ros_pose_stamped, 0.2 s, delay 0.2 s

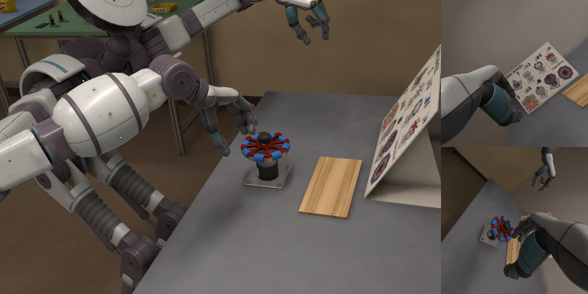R 612 -125 204, 31 4 -95, 10 99 8, 74, tips 21 10 153, 34 105 154, 9 105 155. L 640 329 301, 32 6 -94, -95 0 -32, 22, tips 21 -29 153, 22 -87 155, 9 -55 92. Camera 1196 -1034 815, -49 71 -50, 85 51 -13
right_pose: {position: {x: 0.6116, y: -0.1249, z: 0.2035}, orientation: {x: 0.055, y: 0.986, z: 0.029, w: 0.155}}
right_gripper: {position: 0.0745}
right_thumb: {thumb_x: 0.0214, thumb_y: 0.0103, thumb_z: 0.1529}
right_index: {index_x: 0.0337, index_y: 0.1049, index_z: 0.1544}
right_middle: {middle_x: 0.0094, middle_y: 0.1054, middle_z: 0.1546}
left_pose: {position: {x: 0.6397, y: 0.3291, z: 0.3014}, orientation: {x: -0.702, y: 0.693, z: -0.093, w: 0.137}}
left_gripper: {position: 0.0219}
left_thumb: {thumb_x: 0.0212, thumb_y: -0.0287, thumb_z: 0.1531}
left_index: {index_x: 0.0222, index_y: -0.0873, index_z: 0.1550}
left_middle: {middle_x: 0.0088, middle_y: -0.0546, middle_z: 0.0923}

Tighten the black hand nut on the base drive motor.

right_pose: {position: {x: 0.6109, y: -0.1693, z: 0.2207}, orientation: {x: 0.194, y: 0.968, z: 0.033, w: 0.157}}
right_gripper: {position: 0.0749}
right_thumb: {thumb_x: 0.0215, thumb_y: 0.0100, thumb_z: 0.1529}
right_index: {index_x: 0.0337, index_y: 0.1051, index_z: 0.1544}
right_middle: {middle_x: 0.0094, middle_y: 0.1056, middle_z: 0.1547}
left_pose: {position: {x: 0.6395, y: 0.3290, z: 0.3016}, orientation: {x: -0.702, y: 0.692, z: -0.093, w: 0.138}}
left_gripper: {position: 0.0222}
left_thumb: {thumb_x: 0.0214, thumb_y: -0.0284, thumb_z: 0.1531}
left_index: {index_x: 0.0222, index_y: -0.0863, index_z: 0.1542}
left_middle: {middle_x: 0.0088, middle_y: -0.0547, middle_z: 0.0922}
